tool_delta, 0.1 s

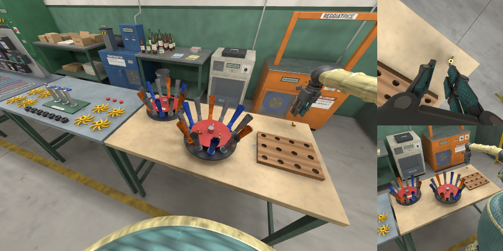R 670 503 688, -1 100 0, 100 1 -2, 30. Base. Camera 627, 0 67 75, 100 0 0

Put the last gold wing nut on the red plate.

R509527541499500503501 B500500500
